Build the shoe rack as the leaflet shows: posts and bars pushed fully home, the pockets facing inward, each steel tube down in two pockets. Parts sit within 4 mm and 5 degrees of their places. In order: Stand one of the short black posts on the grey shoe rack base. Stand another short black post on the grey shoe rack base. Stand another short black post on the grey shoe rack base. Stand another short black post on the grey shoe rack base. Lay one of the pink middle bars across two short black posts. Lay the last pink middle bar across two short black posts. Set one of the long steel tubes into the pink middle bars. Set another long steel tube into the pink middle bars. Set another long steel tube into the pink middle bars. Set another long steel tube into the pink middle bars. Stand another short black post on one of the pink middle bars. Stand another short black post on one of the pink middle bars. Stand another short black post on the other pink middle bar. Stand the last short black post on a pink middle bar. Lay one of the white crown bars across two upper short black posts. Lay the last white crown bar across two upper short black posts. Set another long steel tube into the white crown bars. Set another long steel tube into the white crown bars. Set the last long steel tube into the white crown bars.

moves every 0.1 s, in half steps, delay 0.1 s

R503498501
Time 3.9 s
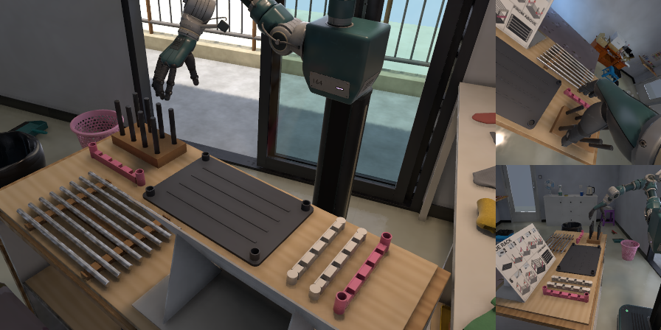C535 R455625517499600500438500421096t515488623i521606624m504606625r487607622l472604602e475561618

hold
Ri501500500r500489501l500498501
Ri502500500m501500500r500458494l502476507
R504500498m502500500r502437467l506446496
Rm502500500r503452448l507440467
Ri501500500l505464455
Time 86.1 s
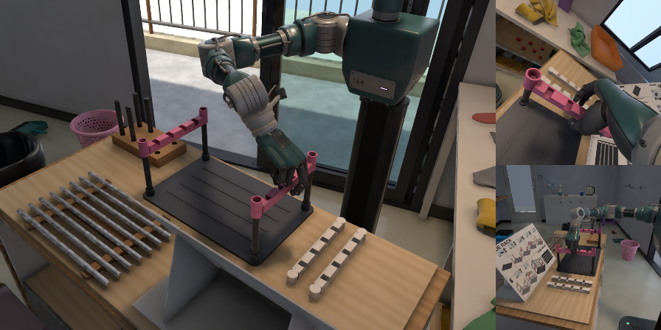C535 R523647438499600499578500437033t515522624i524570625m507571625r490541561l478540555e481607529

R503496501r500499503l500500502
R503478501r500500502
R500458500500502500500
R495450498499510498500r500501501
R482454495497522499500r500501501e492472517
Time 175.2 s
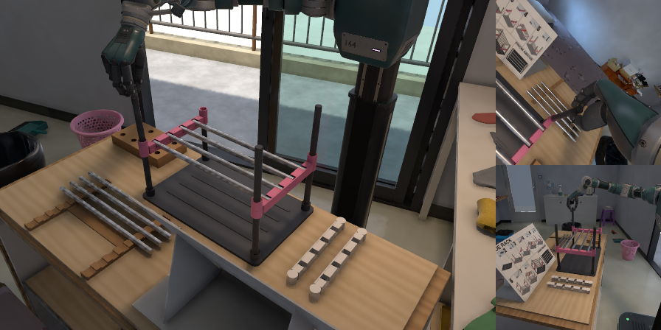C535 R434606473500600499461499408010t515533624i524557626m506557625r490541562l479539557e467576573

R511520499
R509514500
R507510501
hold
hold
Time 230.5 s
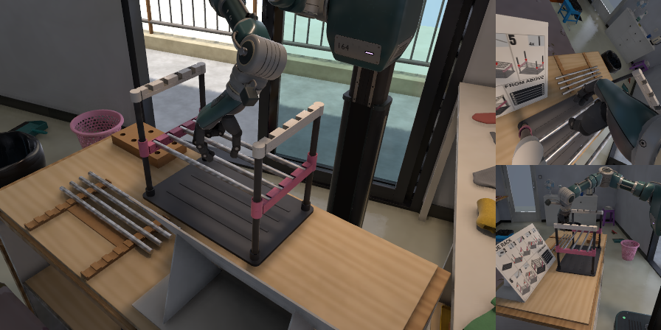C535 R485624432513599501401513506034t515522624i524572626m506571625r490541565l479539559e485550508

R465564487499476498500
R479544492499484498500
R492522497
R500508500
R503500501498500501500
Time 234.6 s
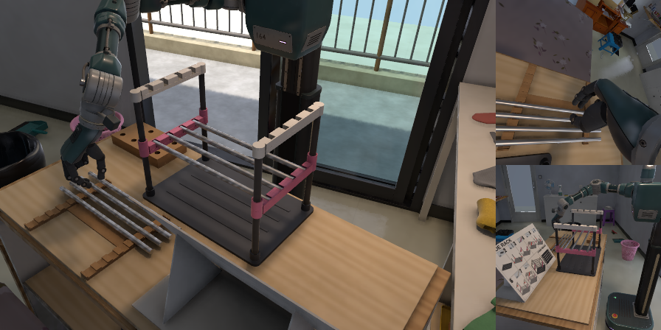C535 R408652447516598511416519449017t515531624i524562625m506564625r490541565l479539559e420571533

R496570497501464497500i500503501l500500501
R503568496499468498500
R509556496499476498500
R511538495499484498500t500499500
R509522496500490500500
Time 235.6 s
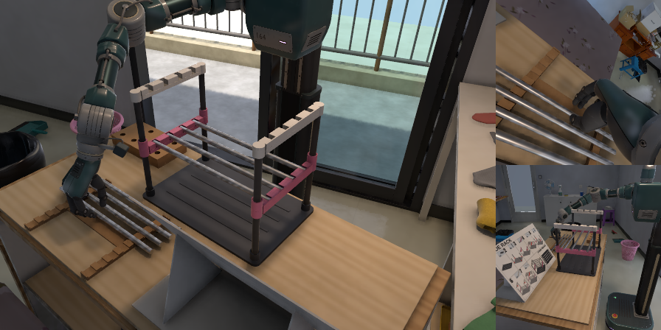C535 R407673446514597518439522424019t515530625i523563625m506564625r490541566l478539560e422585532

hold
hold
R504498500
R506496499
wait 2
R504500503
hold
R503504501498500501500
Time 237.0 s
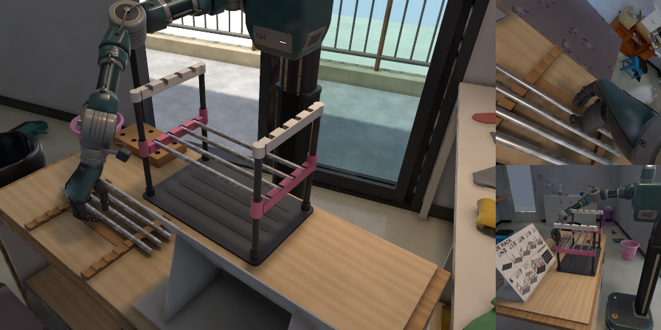C535 R408677446513598517439522424019t515530625i523563625m506564625r490541566l478539560e422587531

R504518505
R505512502
hold
R505502502
hold
Ri501501501
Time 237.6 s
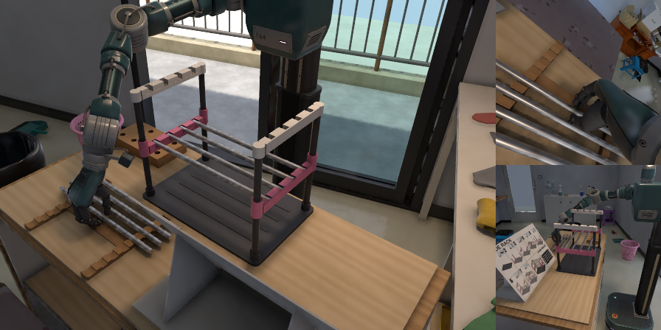C535 R409680446513598517438521424018t515530625i523563625m506564625r490540566l478539560e423589531

hold
R505504502t500506500i501496500m500495500
Ri500495500
R506506504t500506500i500495500m500494500
Rt500499500i500501500m500494500
Rt500504499i500499500m500499499
Rt501507498i500498500m500499499r500500498l501500498
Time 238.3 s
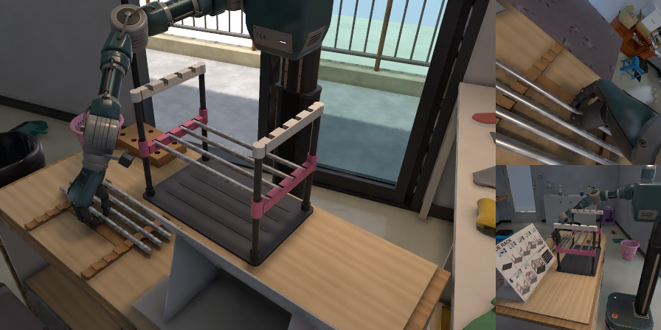C535 R409680446513598516438521424011t515532625i524559625m507557626r490540566l478539560e423589531

Ri500498500r500500497l501500497
Rm500498499r500500497
Rt500506498i499498499r500500497l500501498
hold
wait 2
R504494505
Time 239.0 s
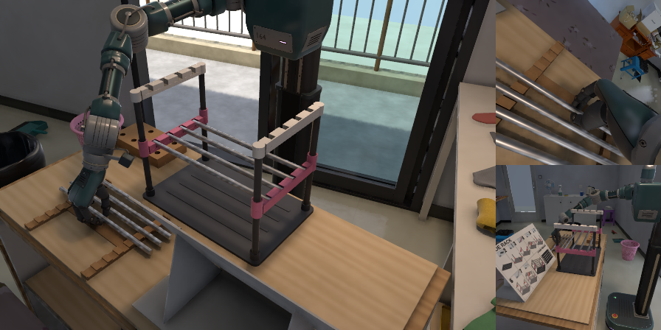C535 R409680446513598516438521424009t515534624i523559625m507559626r490540562l479540556e423589531

R504474505r500501499l500500499
R505446502
R506420499e486448513
R513404500
R522392501
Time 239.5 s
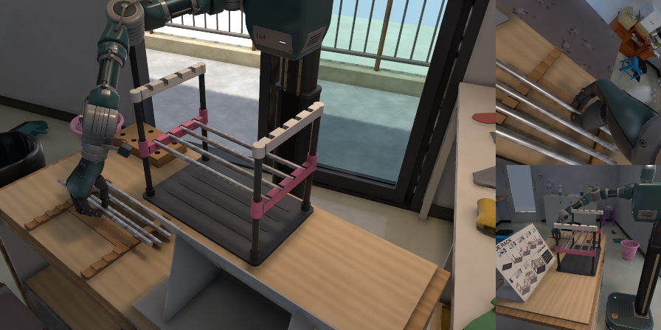C535 R409671446513598517438521424009t515534624i523559625m507559626r490541561l478540555e421583533

R533386500
R539386499502500499500e497434508
R546388498504500498500e504436503
R550390499e507438501
R556394498503498496500e509446500
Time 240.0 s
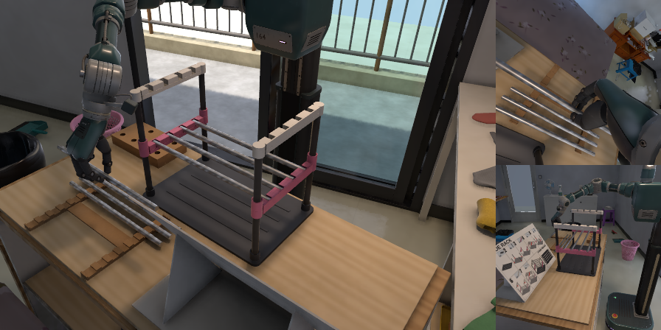C535 R417644446514598517438522424009t515534624i523559625m507559626r490541561l478540555e419566536

R560396501e511448499
R564400501503500496500e515450495
R570402503504500498500e520450491
R575406505505500497500e523452492
R579410509505500497500e524452491
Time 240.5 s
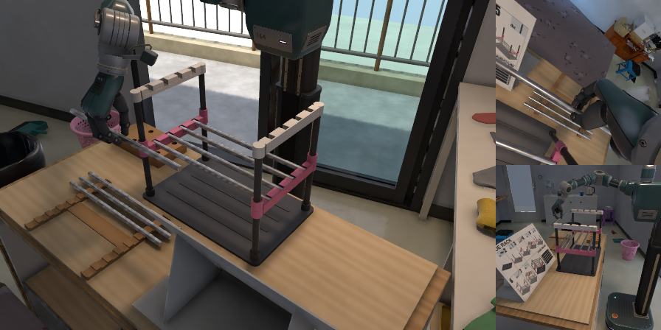C535 R432618446516597519439524425009t515534624i523559625m507559626r490541561l478540555e422552537

R585416516505500496500t501505499i500497499m499496498e524454495
R591426524505500496500e524456495
R596442535505500496500e522462499
R601460546505500497500e518466500
R602478554505500496500m500498500e514472502
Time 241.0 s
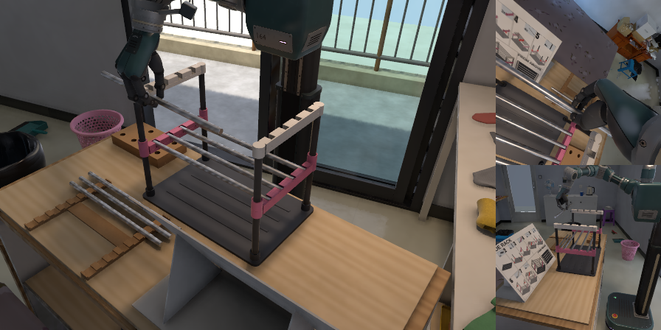C535 R454598451519596522440529426009t515534625i524559625m506558625r490541561l478540555e427539536

R603490560506500495500e514474502
R600500563
R599506566505500497500
R598508567
R597510565505500496500e522480490
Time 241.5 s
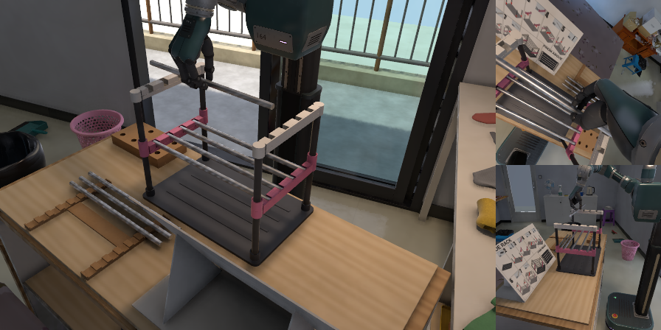C535 R479596466521594525440533427009t515534625i524558625m506559626r490541561l478540555e431533537

R584508556
R564506543
R542504529
R526502517
R514500507502500499500
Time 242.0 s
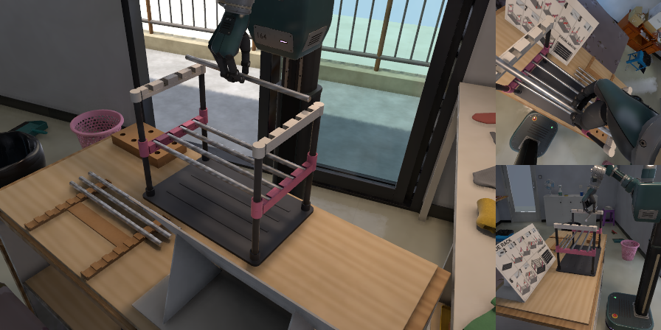C535 R497598479523594527441535427009t515534625i524558625m506558626r490541561l478540555e436528534

hold
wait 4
R503500501
hold
hold
R502510499502498504500
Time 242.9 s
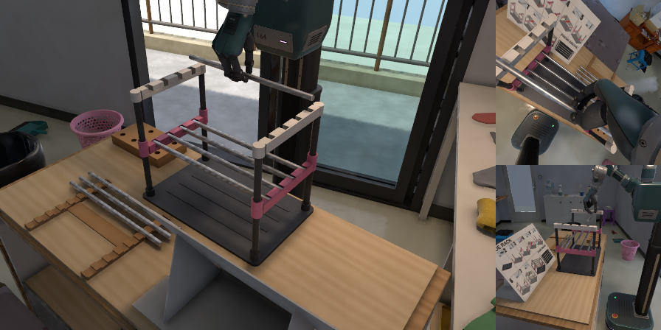C535 R499598479523593527441536428009t515534625i524558625m506558626r490541561l478540555e437528534

R499520498505496506500
R499524498
R501520497
R503516501501500502500
R504512500t499505499m500497498
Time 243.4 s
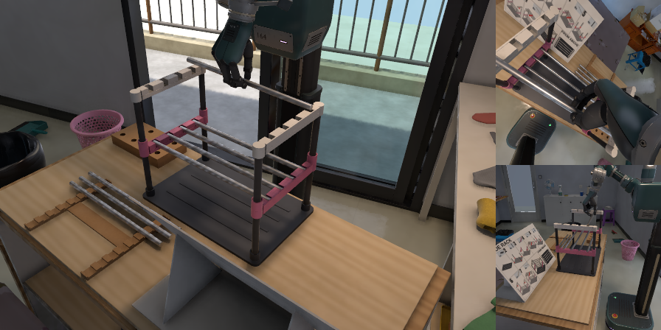C535 R498602479520593530442536427009t515534625i524558625m506559626r490541561l478540555e438530532

R508506498
R509504496
R507504497499500498500
R504506498496500497500
R503508501496500497500
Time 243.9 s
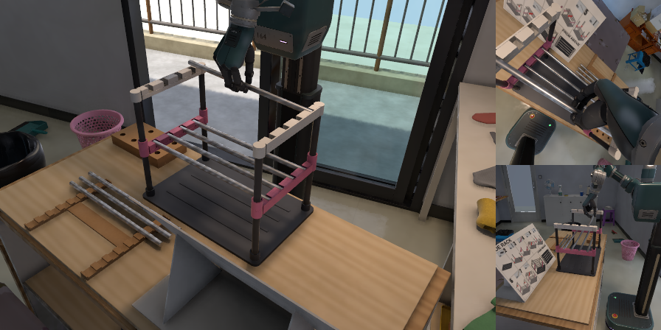C535 R499604478520593530441536427009t515534625i524558625m506558625r490541561l478540555e438531530

R502510504496500497500
R502512504
R501510502498500496500
hold
hold
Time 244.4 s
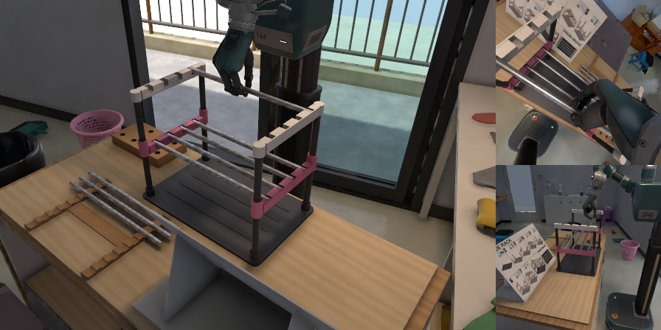C535 R499607479523593528442536427009t515534625i524558625m506558625r490541561l478540555e436532530

R503500501
hold
Rt500505499i500498500m500498500
Rt500502500i500499500m500499500
Rt500499500i500501500m500501500
Rt500499500i500502500
Rt500498500i500502500m500502500
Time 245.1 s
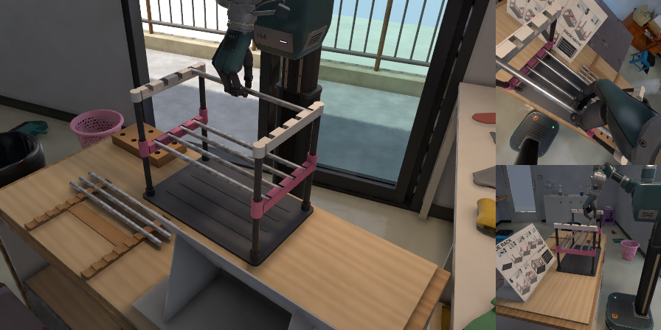C535 R499607479523593528443536427011t515532625i524559625m506559625r490541561l478540555e436533531

Rt500497500i500503500m500503500
Rt500496500i500503500m500504500r500500501
Rt500498499r500500502l500500502
Rr500499503
Rt500501499i500501500r500499503
Rr500500502l500500502
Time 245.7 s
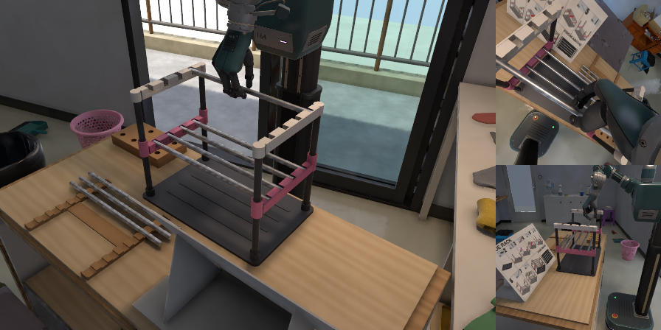C535 R499607479523593528443536427019t515529625i524563625m506563625r490541563l478540557e436533531

R501492497r500500502
R497480495
R495468494e501486513
R485462492l501499501
R460464481
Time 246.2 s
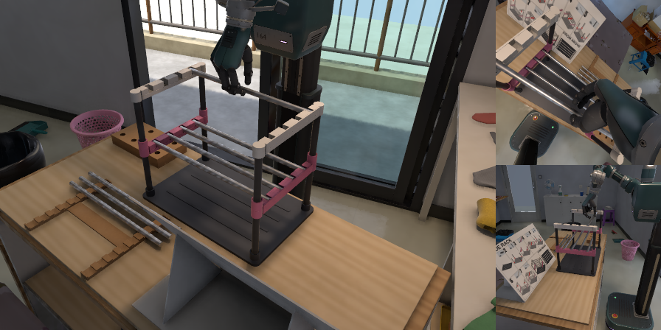C535 R498604478523593528443536427019t515530624i524564625m506563625r490540566l478540559e436531532

R432474468
R414502458499500503500
R409528457e467532513
R412550459e468538508
R415562460e469544505
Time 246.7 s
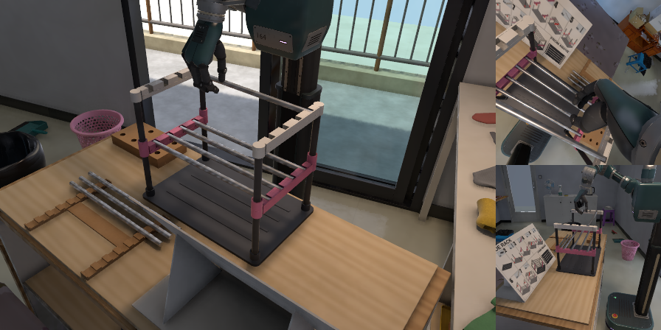C535 R480601470522593528442536426019t515530624i524564625m506563625r490540566l479539560e430535537

R415568465e471548505
R414568467496502502500
R411566471
R412564473
R410564474499500503500
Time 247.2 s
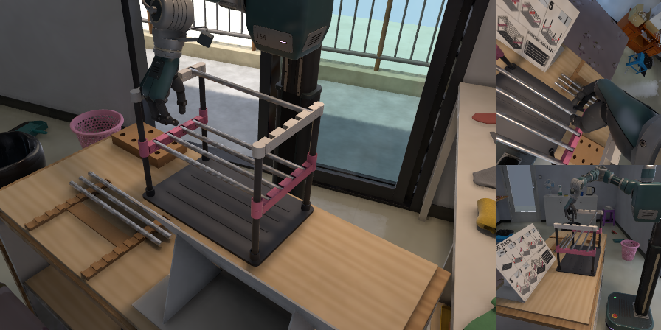C535 R457617461522594527442535427019t515530624i524564625m506563625r490540566l479539560e422547539

R411564475e487542500
R412568477
R416570477
R420578480
R424584480
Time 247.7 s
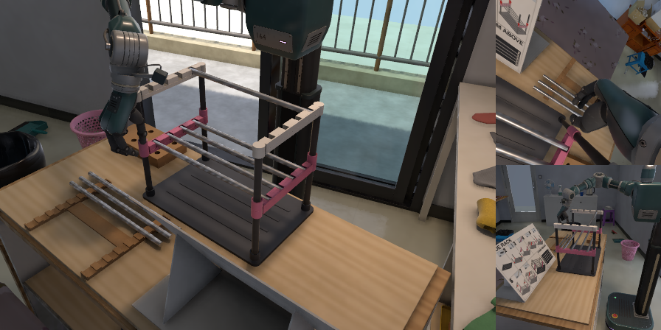C535 R434635455521594528442535427019t515530624i524564625m506563625r490540566l479539560e419559538

R435592484
R445596486e510560478
R453600489
R461596492497502504500
R475582494
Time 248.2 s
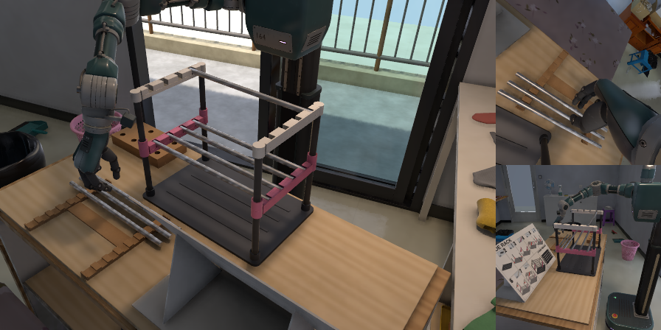C535 R416658451521594528442535427019t515530624i524564625m506563625r490540566l479539560e420575534

R485558496
R495534498498500501500
R500516500
R502506499
hold
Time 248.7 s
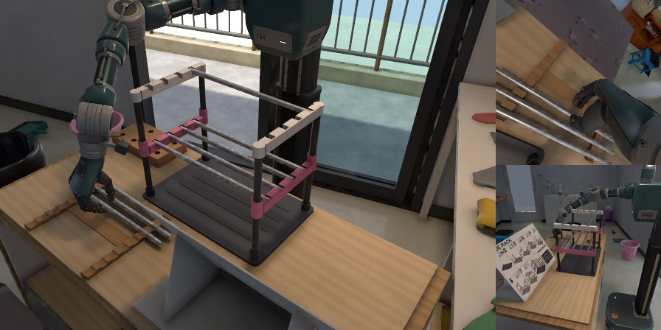C535 R412672450521594527441534427019t515530624i524564625m506563625r490540566l479539560e422584532

hold
hold
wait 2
R503496501
hold
R504496503
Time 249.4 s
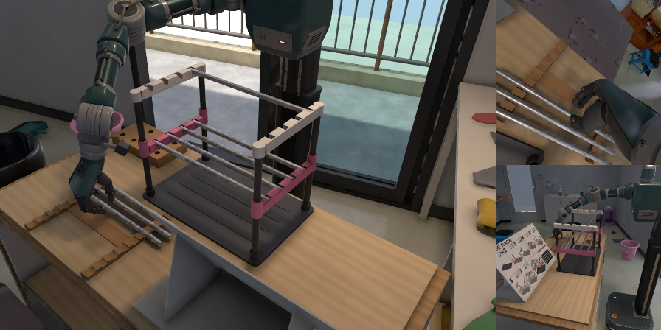C535 R412672450520594526441533427019t515530624i524564625m506563625r490540566l479539560e422585532

R504498503
hold
hold
R505508502
R507516506
R509524509
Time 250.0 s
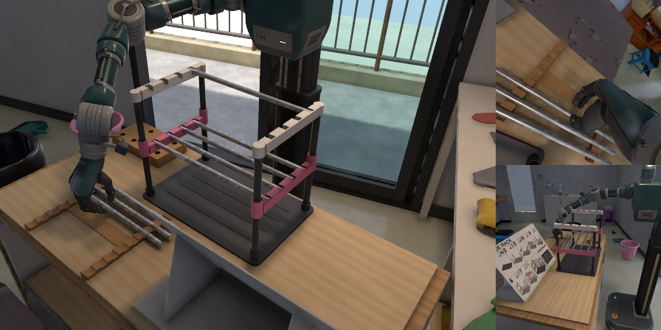C535 R412673450520594526441533427019t515530624i524564625m506563625r490540566l479539560e422585532

R509524509
R509526509
R508522507e506510493
R507516506
R504508503
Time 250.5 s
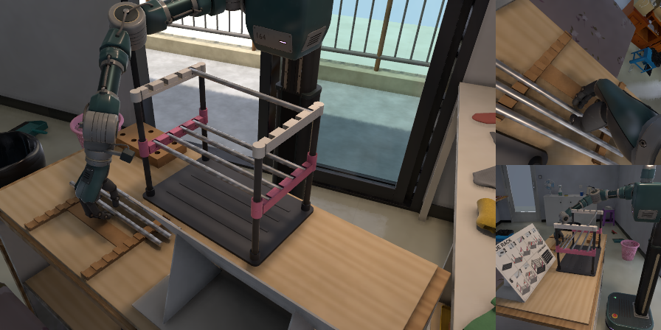C535 R413679452521594527441534427019t515530624i524564625m506563625r490540566l479539560e422588532

R504504503
Rm500501500
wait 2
R504502503t500504500i500495500m500496500
hold
Rt500504500i500495500m500496500
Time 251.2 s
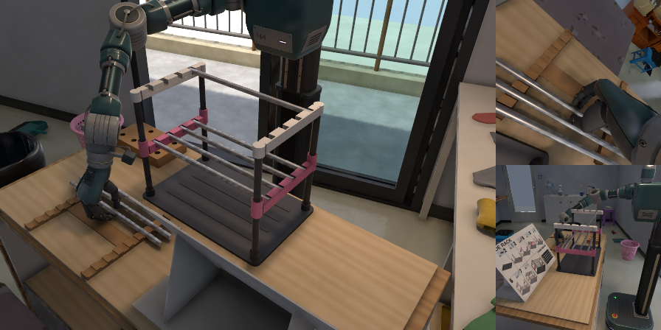C535 R413680452520594526441533427016t515531624i524562625m506562625r490540566l479539560e422588532

Rt500504500i500495500m500496500
Rt500499500i499500500m500496500
Rt501502499i499499499m500500499
Rt501506498i499498499m500500499r500500498l500500498
Rr500500497
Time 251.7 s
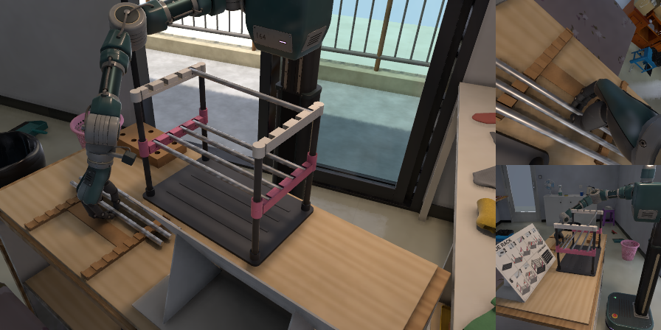C535 R414681452520594526441533427011t515532624i523558625m506558625r490540566l479539560e422588532

Rt500505499l500500497
Ri500497499r500500497l500501498
Rl500501498
R503496501r499501498
R503480501
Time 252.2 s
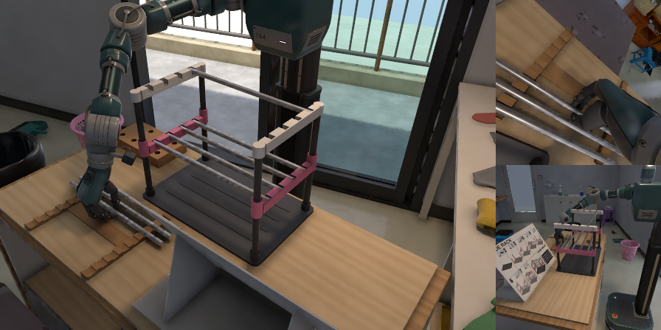C535 R414681452520594526441533427010t515533624i524558625m506559625r490540562l479540556e422588532

R503458501
R504432498
R510414498
R518398496e489440510
R524390495
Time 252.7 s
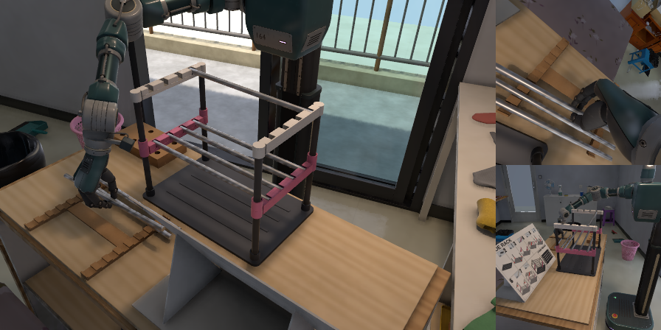C535 R414669452520594526441533427010t514534624i524558625m506559625r490541561l478540555e420581534

R532386494
R538388491e502442504
R543390489e508440498
R550392488e513442494
R556396487502500499500e517446490
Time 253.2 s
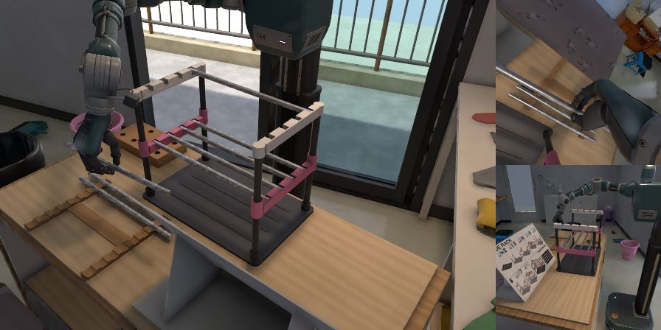C535 R422641450520594526441533427010t514534624i524558625m506559625r490541561l478540555e419565536

R560398487
R566400489t502504499m500498499
R569402492
R573406495502500499500
R579412498e531452486
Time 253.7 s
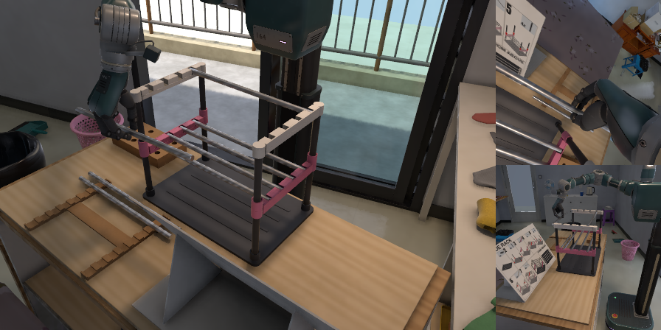C535 R437615447521594526441533427010t515533624i524558625m507559625r490541561l478540555e424551534

R586422508501500497500e531450490
R593432520
R598450536502500499500
R603466545502500499500
R603484555504500498500e515470504
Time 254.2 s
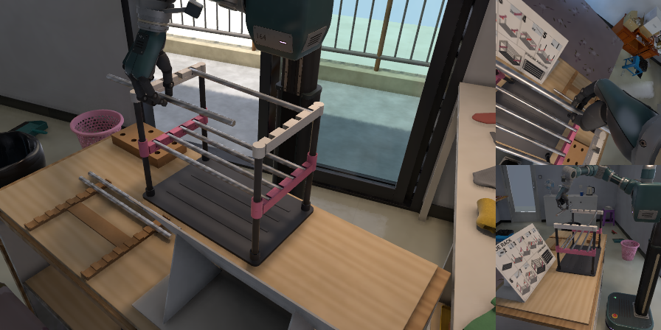C535 R459597450522594526441534427010t515533624i524558625m507559625r490541561l478540555e430539533

R601496561e515472504
R598506562e513478500
R592512559e515484495
R575510547e514486493
R556508534504500498500e513490494
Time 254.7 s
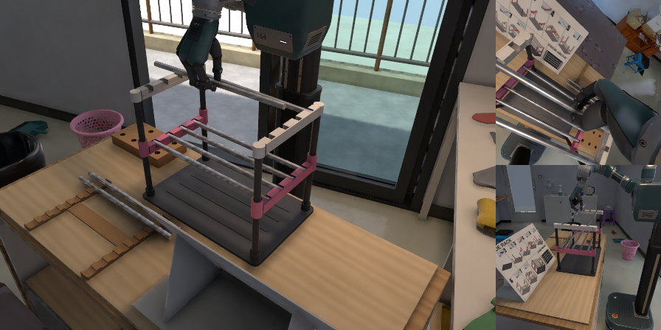C535 R483596465522594527441535427010t515533624i524558625m507559625r490541561l478540555e434532534

R533504520
R519502511
R509500505
hold
hold
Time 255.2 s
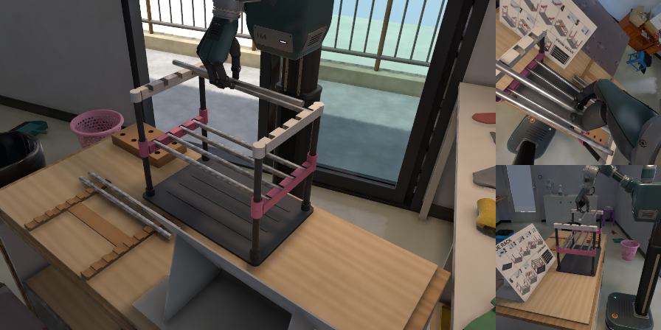C535 R491598470523593529441537428010t515533624i524558625m507559625r490541561l478540555e436530532

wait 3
R504500498
hold
hold
R503500501
hold
R503504501
R501510502503502505500
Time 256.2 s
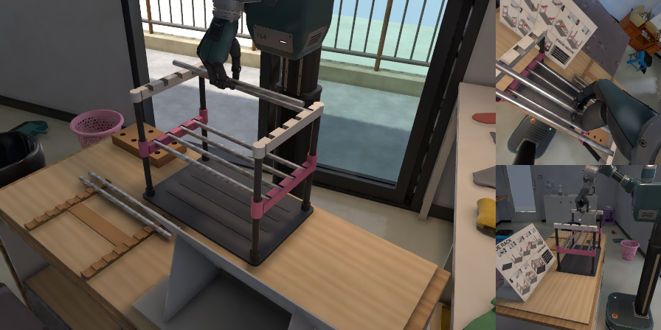C535 R491598470523593529441537428010t515533624i524558625m507559625r490541561l478540555e436531532

R499514503505504506500
R500512500505504506500
R501512502504502505500
R503514501502500504500
R503514501
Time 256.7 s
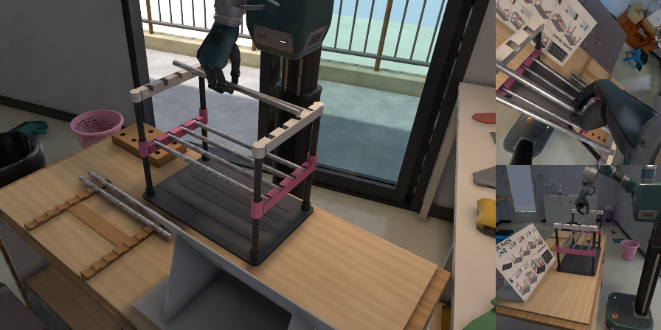C535 R490601470520593531438537430010t515533624i524558625m507559625r490541561l478540555e438531530

R503514501501500502500
R504510500
R509506496
R509504496
R505506497497500499500
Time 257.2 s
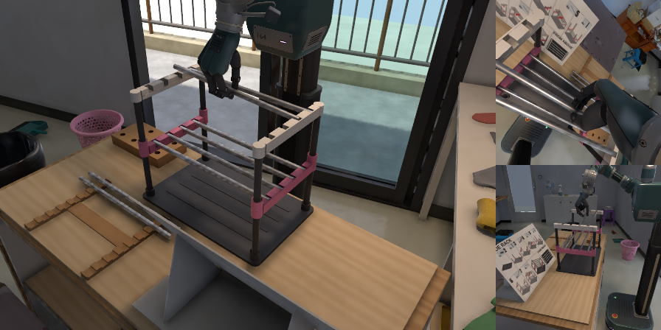C535 R491604470519593532438537431010t515533624i524558625m507559625r490541561l478540555e439532529

R503508501496500497500
R501510502
R501510502498500496500t500504499m500499500
R501510502496500497500
R501508502
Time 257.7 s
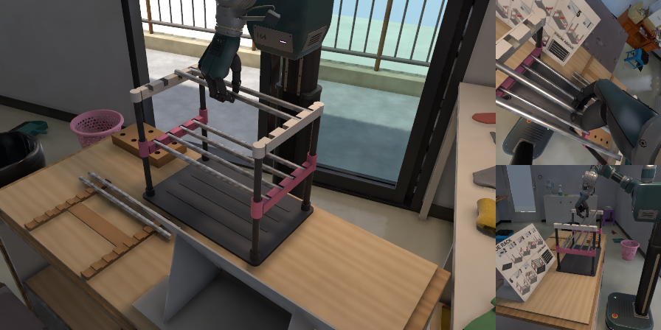C535 R491606469521593530439537430010t515533624i524558625m507559625r490541561l478540555e438533529

R503504501499500498500
hold
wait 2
Rt500502500i500499500m500499500
Rt500501500i500499500m500499500
Rt500499500i500501500m500501500
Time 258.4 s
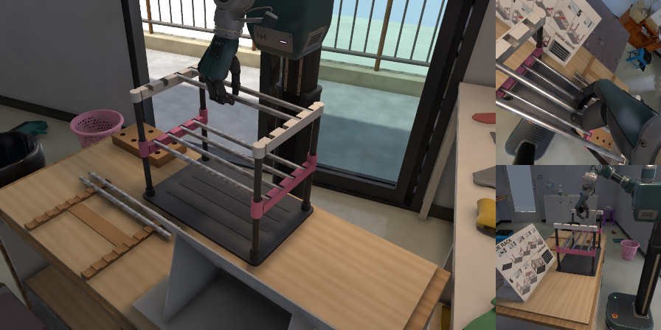C535 R491607469522593529439537430010t515533624i524558626m507559625r490541561l478540555e436534529

Rt500498500i500502500m500502500
Rt500498500i500503500m500503500
Rt500497500i500503500m500504500
Rt500499500i500504500r500500502l500500502
Rr500499503
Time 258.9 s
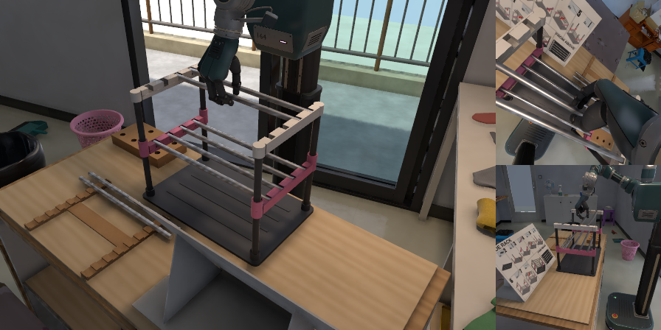C535 R491607469522593529439537430017t515530625i524562626m507563625r490541561l478540555e436534529

hold
Rr500500502l500500502
R502494499r500500502
R501486497
R496474495r500500501
R493466494l501499501
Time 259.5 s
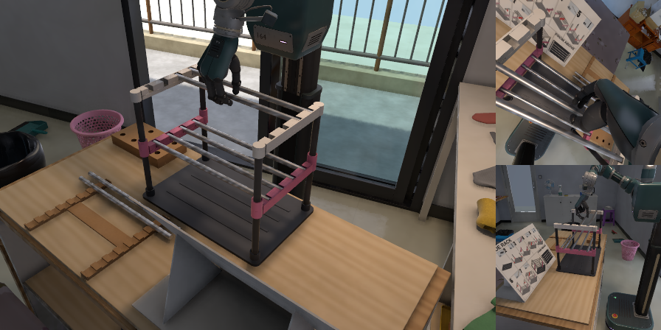C535 R491606469522593529439537430019t515530625i524564626m507564625r490540565l478540559e437534529

R474464488500500500500e492490517
R445472477502498499500e481500520
R419492469501498497500e470518521
R406522469501500497500
R408550473501500497500
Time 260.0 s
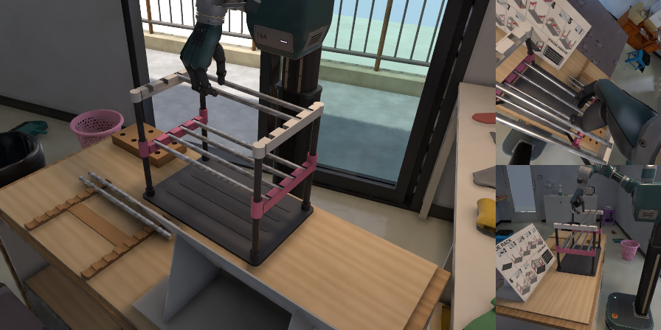C535 R480599465523593530440538429019t515530625i524564626m507564625r490540566l479539560e433534533

R416568480
R420578485502500499500
R422580488501500497500e468554508
R417580488e473550508
R415578489500498500500e476550509
